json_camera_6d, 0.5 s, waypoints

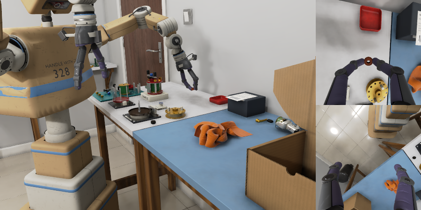R -189 -76 816, 5 96 29, 31 -29 91, 126, tips 0 -74 146, 0 74 147. L 167 -84 1354, 41 88 25, 51 1 -86, 16, tips 0 17 146, 0 -16 146. Base. Camera 1236, -5 -96 -29
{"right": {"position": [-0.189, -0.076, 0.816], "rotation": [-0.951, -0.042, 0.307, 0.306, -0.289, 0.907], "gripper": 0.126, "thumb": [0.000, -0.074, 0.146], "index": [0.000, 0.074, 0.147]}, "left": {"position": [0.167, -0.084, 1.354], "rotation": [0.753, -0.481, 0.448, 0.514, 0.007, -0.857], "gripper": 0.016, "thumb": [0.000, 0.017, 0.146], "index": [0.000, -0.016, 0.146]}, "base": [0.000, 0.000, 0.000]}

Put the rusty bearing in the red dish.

{"right": {"position": [-0.188, -0.076, 0.817], "rotation": [-0.951, -0.042, 0.307, 0.306, -0.289, 0.907], "gripper": 0.126, "thumb": [0.000, -0.074, 0.146], "index": [0.000, 0.074, 0.147]}, "left": {"position": [0.282, -0.096, 1.407], "rotation": [0.818, -0.546, -0.180, -0.019, 0.287, -0.958], "gripper": 0.000, "thumb": [0.000, 0.004, 0.141], "index": [0.000, 0.003, 0.138]}, "base": [0.000, 0.000, 0.000]}
